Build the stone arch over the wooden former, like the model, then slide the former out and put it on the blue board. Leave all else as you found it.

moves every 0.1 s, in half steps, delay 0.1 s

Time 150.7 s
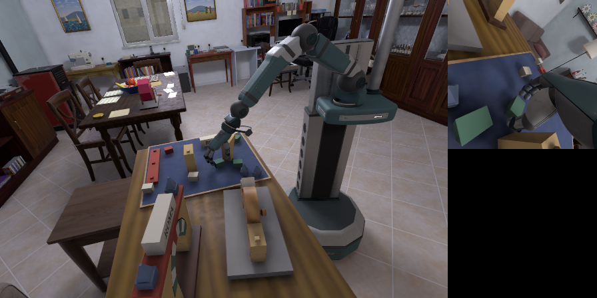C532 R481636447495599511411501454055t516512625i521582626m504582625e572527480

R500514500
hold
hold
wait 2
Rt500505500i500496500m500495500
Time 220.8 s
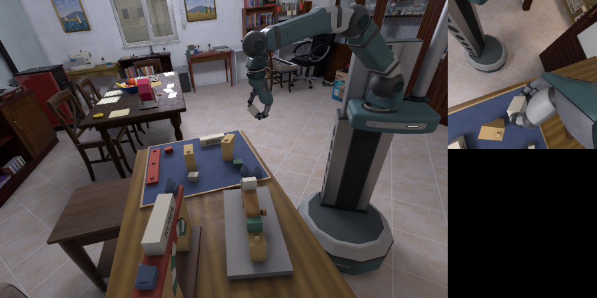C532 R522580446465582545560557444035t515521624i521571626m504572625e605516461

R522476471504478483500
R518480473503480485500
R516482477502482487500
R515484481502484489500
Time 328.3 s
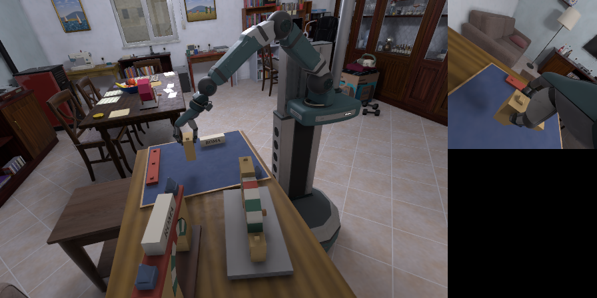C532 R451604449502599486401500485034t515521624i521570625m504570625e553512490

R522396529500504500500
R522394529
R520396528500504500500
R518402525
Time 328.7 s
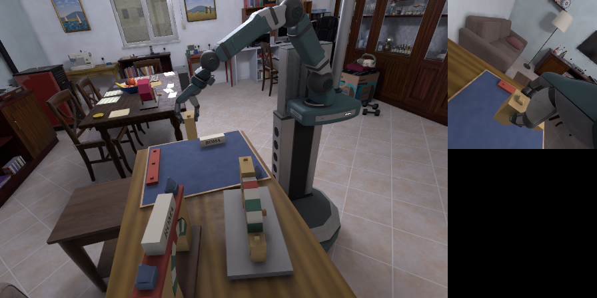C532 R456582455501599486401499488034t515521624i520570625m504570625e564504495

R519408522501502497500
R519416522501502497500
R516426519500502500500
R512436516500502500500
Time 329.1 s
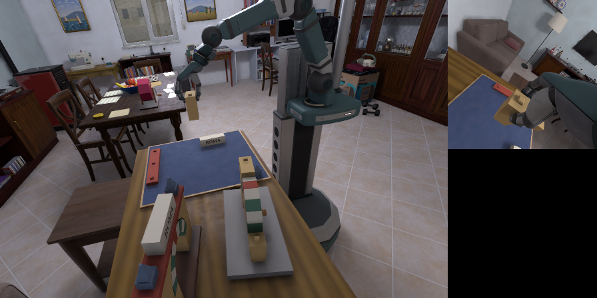C532 R460564459501599486400500490034t515521625i520570625m504570625e572499498

R511444515500502500500
R510454511
R506464508
R503480505
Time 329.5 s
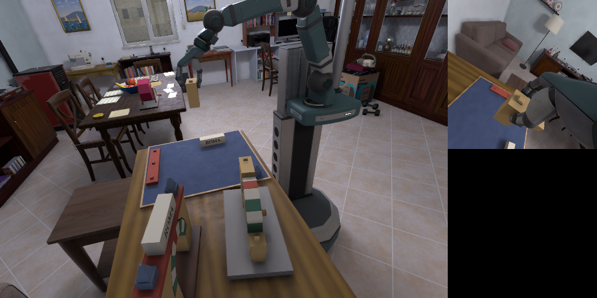C532 R462555462501599486400500491034t515521625i520570625m504570625e574498499

hold
hold
hold
B504500500
B511500500
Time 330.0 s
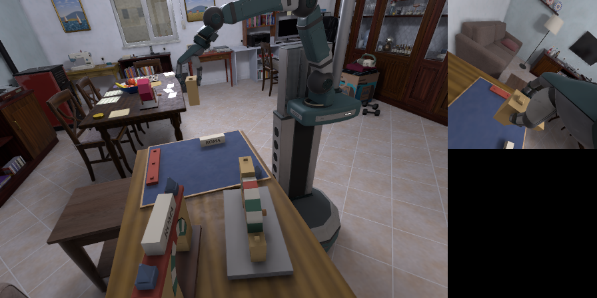C532 R462554462501599486400500491034t515521625i520570625m504570625e575498499

B520500500
R503498496500500500500 B528500501
B535500501
B542500501
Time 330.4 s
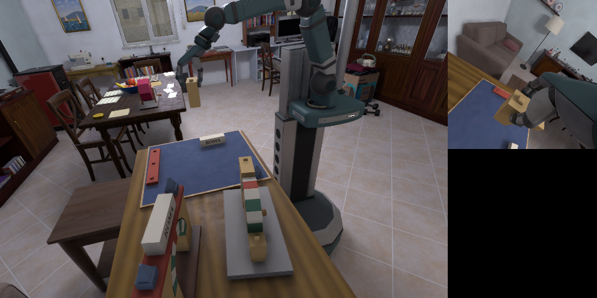C532 R464554453501599486400500491034t515521625i520570625m504570625e578498488

B549500501
B554500502
B559500502
B563500502
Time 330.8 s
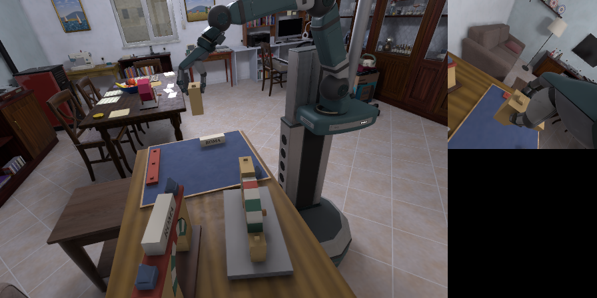C532 R468554434501599486400500491034t515521625i520570625m504570625e581498471

B567500501
B569500501
B571500502
B571500502
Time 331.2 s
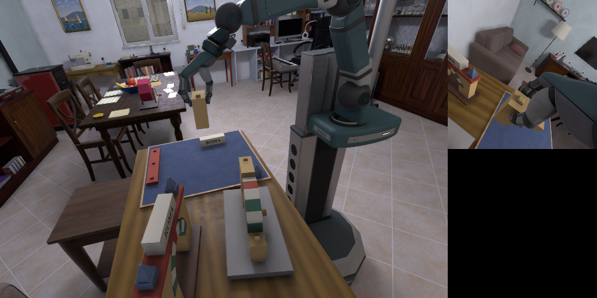C532 R476554401501599486400500490034t515521625i520570625m504570625e590498436

B570500502
Rt502527492i500483495m501492497 B569500502
B567500502
B563500502
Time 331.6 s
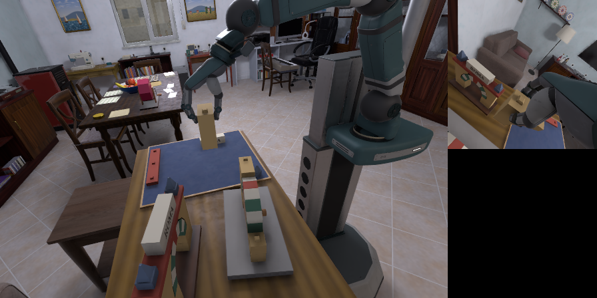C532 R483554371502599486401500490034t515521624i521570626m504571625e597498406

B559500501
B554500501
B548500501
B542500501
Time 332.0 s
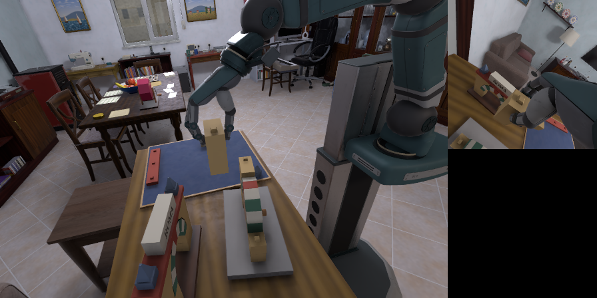C532 R489554346502599486401500490034t514521624i521570626m504571625e602498383

B535500501
B527500501
B519500501
B512500500
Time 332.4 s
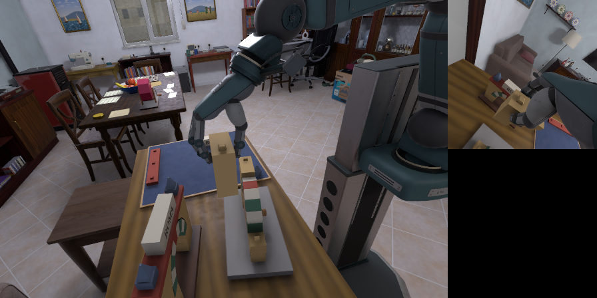C532 R492554333502599486401500489034t514521624i521570626m504571625e605498373

hold
hold
hold
hold
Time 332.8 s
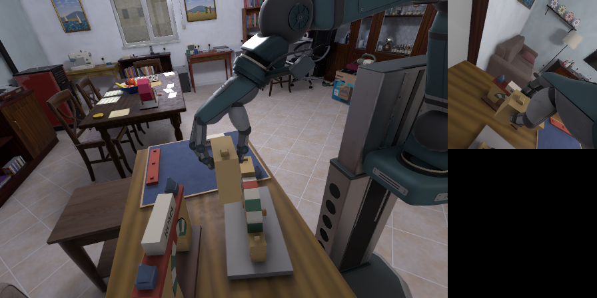C532 R493554330502599486401500489034t514521624i521570626m504571625e606498369

hold
B502500500
B511500500
B521500499
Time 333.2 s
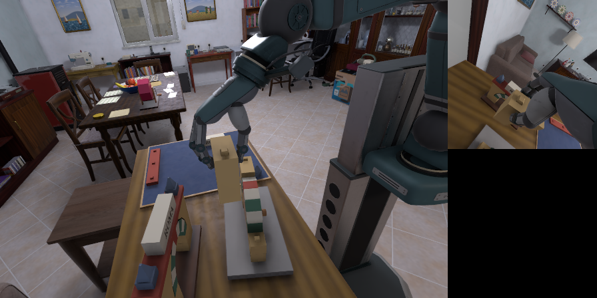C532 R493554330502599486401500489034t514521624i521570626m504571625e606498368

B525500499
B517500499
hold
hold
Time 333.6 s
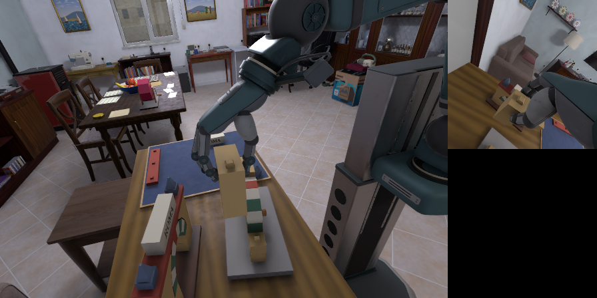C532 R495554321502599486401500489034t514521624i521570626m504571625e608498361

hold
hold
Rt504526492m500491497
hold
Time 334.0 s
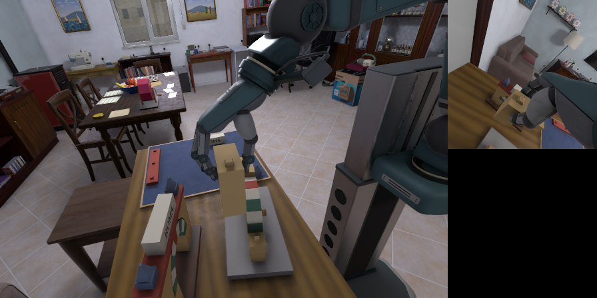C532 R495554322502599486401500490034t514521624i521570626m504571625e607498361

hold
hold
R508514507500502500500
R513534518
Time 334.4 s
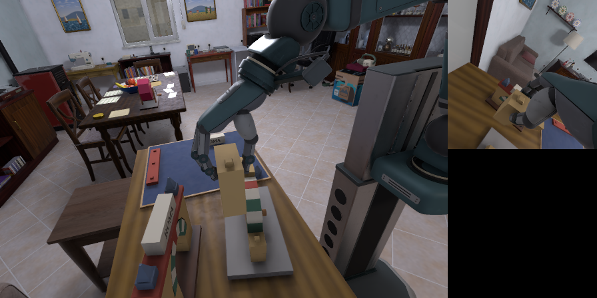C532 R495554322501599486401500490034t515521624i521570626m504571625e608498361

R520552526500504500500
R525564531500504500500
R529576535500506500500
R531582539500506500500
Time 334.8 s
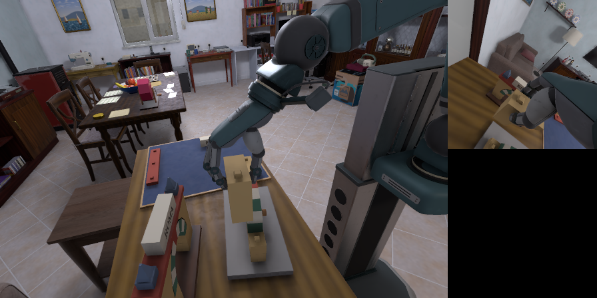C532 R500567328501599486400500493034t515521624i521570626m504571625e612496363

R532580538500506500500
R531576534
R524570529500504500500
R516564521
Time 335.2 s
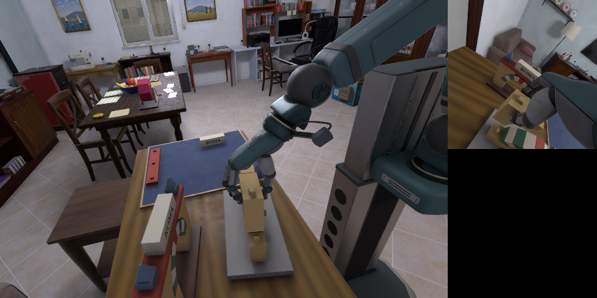C532 R506583334500599486400500496034t515521624i521570626m504571625e613496365

R509556516502502499500
R505548515
R500536515
R499526513503500501500
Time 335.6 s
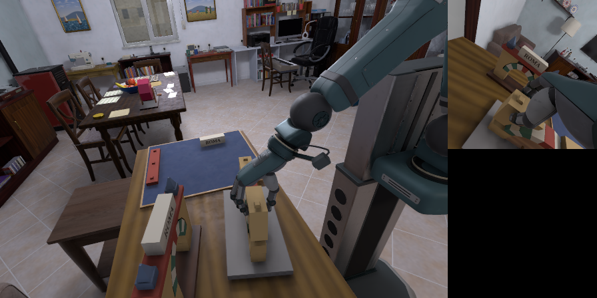C532 R508596338500599486400500498034t515521624i521570626m504571625e610497364

R500514509
hold
hold
hold
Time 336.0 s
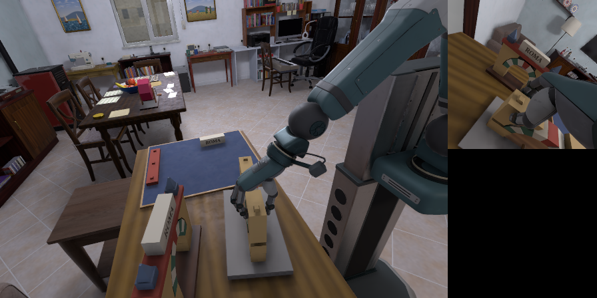C532 R508600340500599487400500498034t515521624i521570626m504571625e607498364

hold
R500504500
R500510500502498499500
R501512502
R501510502
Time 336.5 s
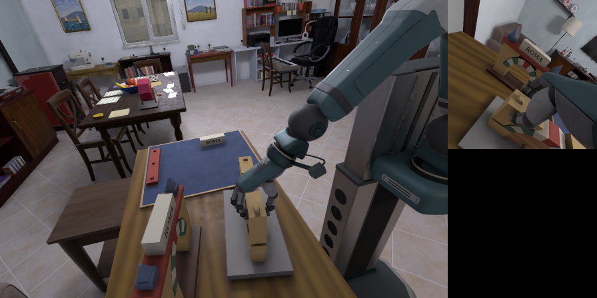C532 R508602340500599488400500497034t515521624i521570626m504571625e606498364

R502510499
R500506500
R500502500
hold
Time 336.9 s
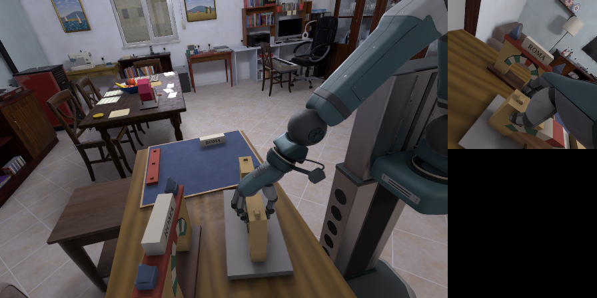C532 R508604340500599488400500497034t515521624i521570626m504571625e605499364

hold
R500502500t501514497i500491498m500495498
Rt499500500i500499500m500499500
Rt500498500i500502500m500502500
Rt500496500i500504500m500505500
Rt500491500i500511500m500511500
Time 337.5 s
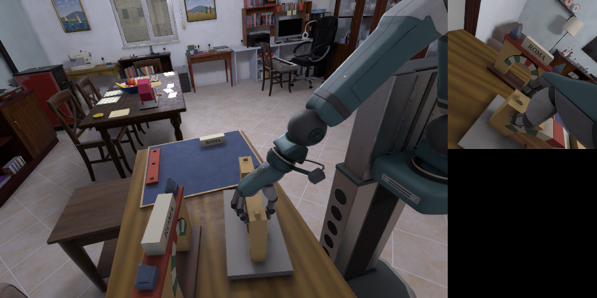C532 R508604340500599488400500497038t515519624i521572626m504572625e605499364

Rt500491500i500511500m500510500
Rt500495500i500507500m500506500
hold
Rt500501500
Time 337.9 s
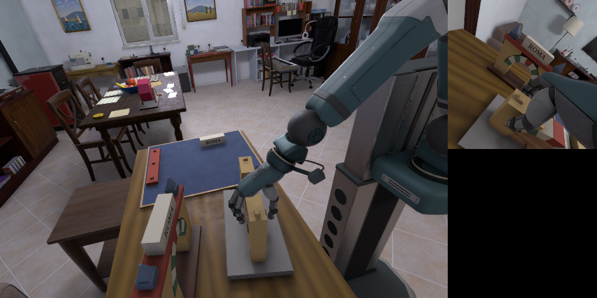C532 R508605340500599488400500497056t515511624i521582626m504582625e605499364

hold
R500490500
R501472502
R501454497
R500438489500498500500
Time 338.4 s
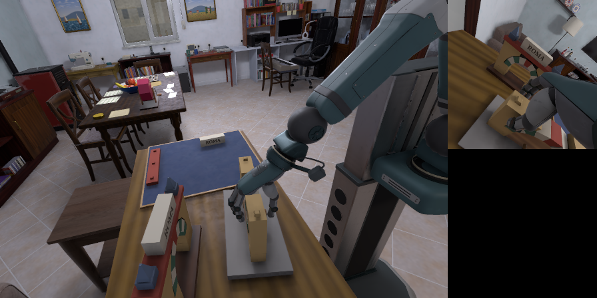C532 R508602340500599488400500497055t515512624i521582626m504582625e607498364

R499434468501492502500
R500438436503484501500
R502452411502478499500
R506466396502476499500
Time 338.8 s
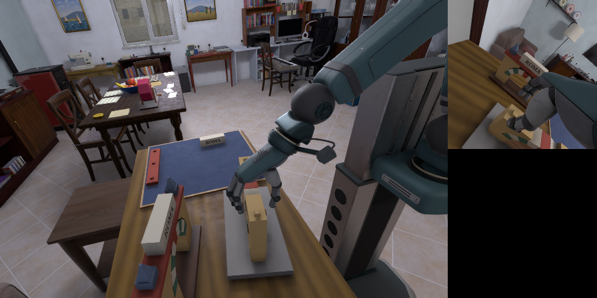C532 R508588333500599489400499491055t515512624i521582626m504582625e612496364

R512476390503474501500
R516478390503474501500
R523478389501476502500
R527480389501476502500
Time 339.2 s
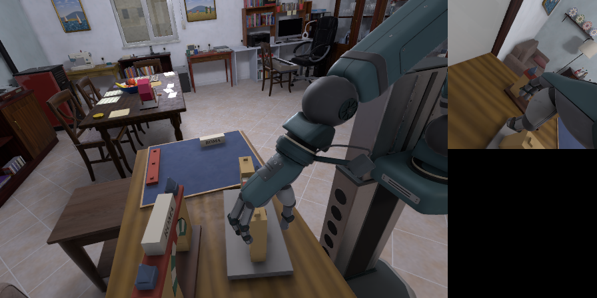C532 R510582311502600492404500472055t515512624i521582626m504582625e611497359

R532480391503474501500
R535480392503476501500
R539480395501476502500
R542482402501478502500
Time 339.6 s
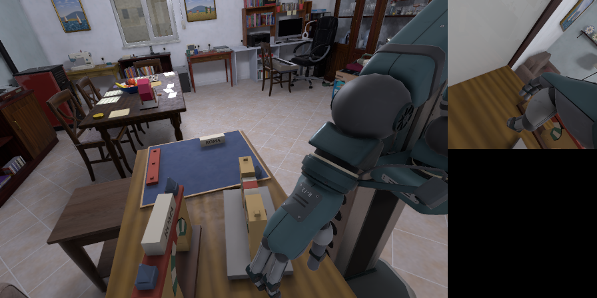C532 R517577286503600494412500453055t515512624i521582626m504582625e610499351

R541484411501480502500
R542486422500482500500
R538486433500484500500
R533488441500486500500
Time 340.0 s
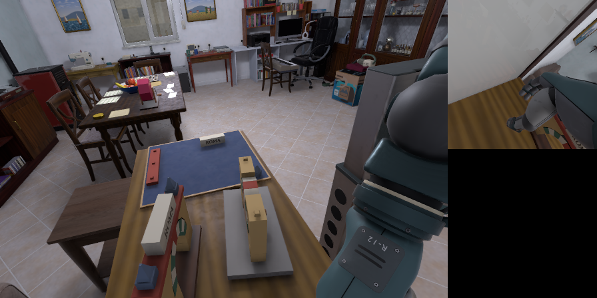C532 R524574270503600496419499441055t515512624i521582626m504582625e610500347

R529492452500490500500
R525494463500492500500
R515494476500494500500
R509496490
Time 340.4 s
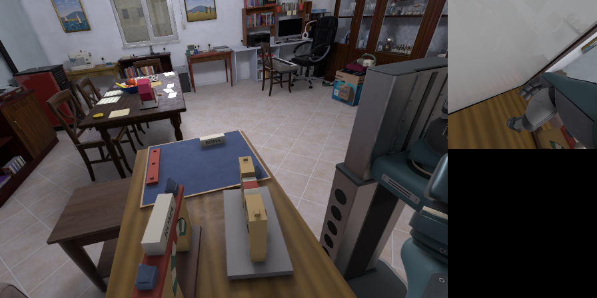C532 R531572259503600496425500434055t515512624i521582626m504582625e610501343

hold
hold
hold
B498500499
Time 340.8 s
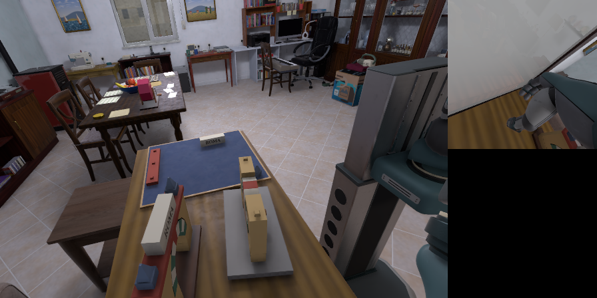C532 R531572258503600496425500434055t515512624i521582626m504582625e610501343

B494500498
B487500495
B480500492
B473500489
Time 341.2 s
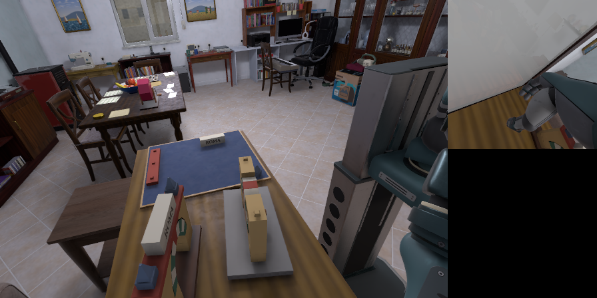C532 R528572264503600496424500435055t515512624i521582626m504582625e608501349

B467500486
B461501483
B455501481
B450501481
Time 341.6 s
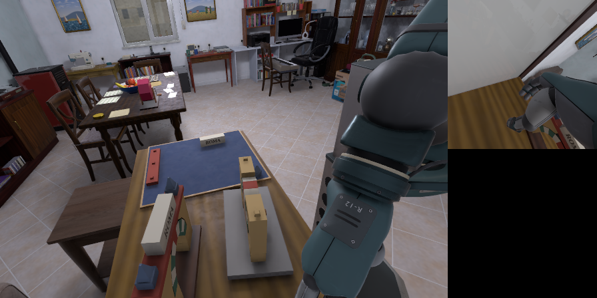C532 R519572286502600496421500438055t515512624i521582626m504582625e603501366

B445501479
B441501476
R498500501 B437501475
B433502474
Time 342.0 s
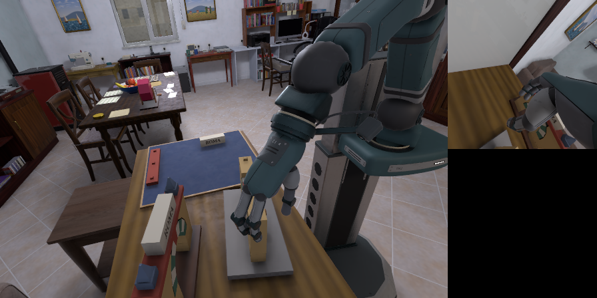C532 R507572319502600496417500444055t515512624i521582626m504582625e597501393

B431502472
B430502472
B428502472
B428502472
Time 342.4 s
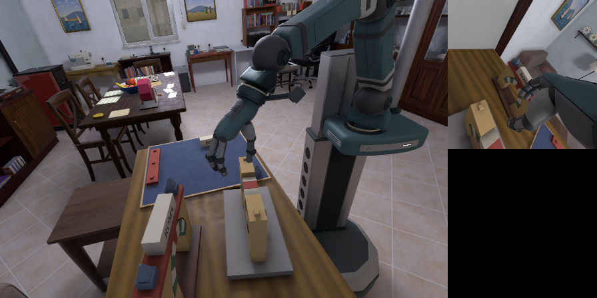C532 R497572355502600496413500451055t515512624i521582626m504582625e593501418

B428502472
B428502472
B430502473
B432502473
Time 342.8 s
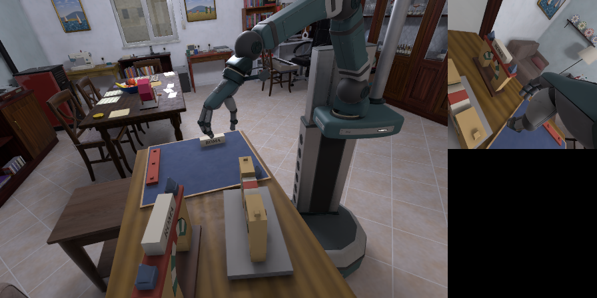C532 R489572403502600496409500459055t515512624i521582626m504582625e589501461

B435502474
B438502476
B442501478
B447501480
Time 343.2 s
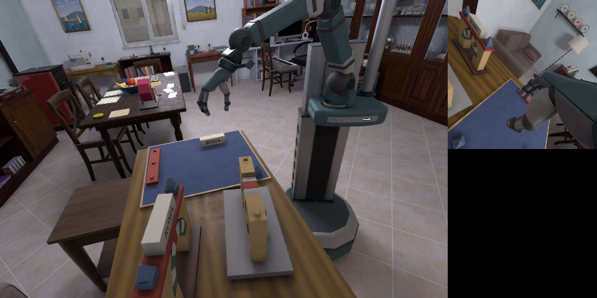C532 R485572441501600496406500466055t515512624i521582626m504582625e590501490

B452501481
B457501483
R501500499 B463501486
B469501488
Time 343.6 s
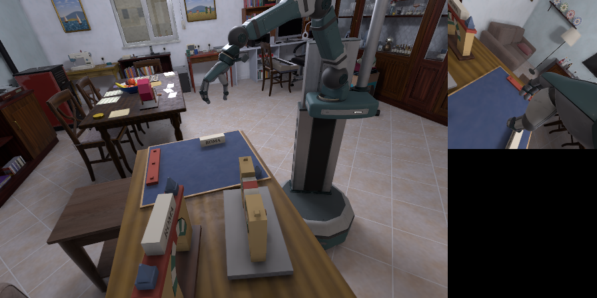C532 R484572465501600495404500471055t515512624i521582626m504582625e591501507

R500500497 B475501491
B482500494
B489500497
hold
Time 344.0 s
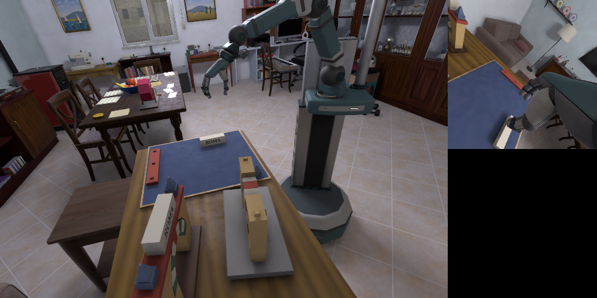C532 R485571478501600495404500473055t515512624i521582626m504582625e593501519

hold
hold
hold
hold
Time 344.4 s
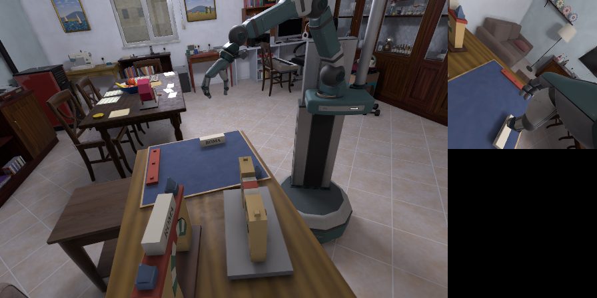C532 R485572478501600496404500473055t515512624i521582626m504582625e593501520

hold
hold
hold
B505500493
B512500481
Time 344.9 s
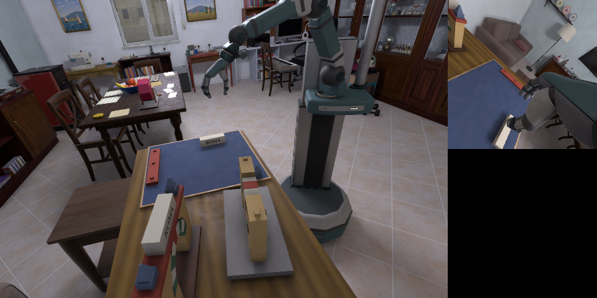C532 R485572479501600496404500473055t515512624i521582626m504582625e593501520

B521499466
R498502499 B529499452
B536498442
R497500501 B542497434
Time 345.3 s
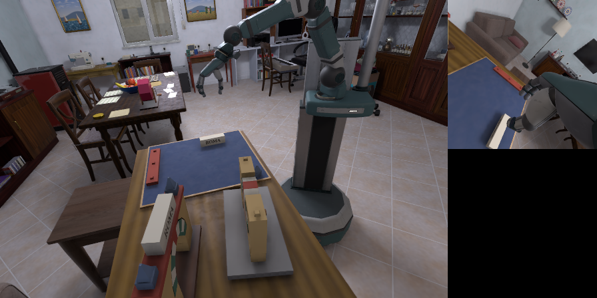C532 R477571485500600495402500482055t515512624i521582626m504582625e589501516

B545497428
B547497426
B547497425
B545497428
